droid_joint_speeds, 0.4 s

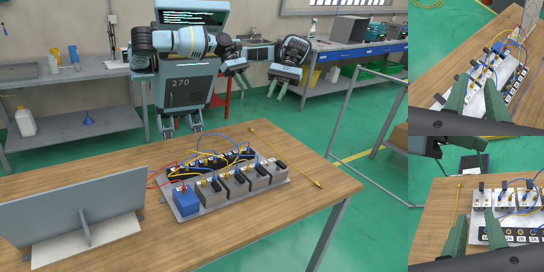R joints 143 7 -96 96 -111 69 78, 547 94 329, 72 26 -64, 34 -94 0, 25. L joints 130 32 -89 67 -66 56 -19, 696 122 346, 46 -61 -64, -80 -60 1, 25. Torso joints 431. Base. Camera 1397 -419 696, -79 32 -52, 35 94 4

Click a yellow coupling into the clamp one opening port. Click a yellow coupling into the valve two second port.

[-0.01, -0.02, -0.01, -0.04, 0.00, -0.01, -0.02, 0.77, -0.02, -0.02, 0.01, -0.05, 0.02, 0.01, -0.04, 0.77, 0.000, 0.054, 0.012, 0.163]
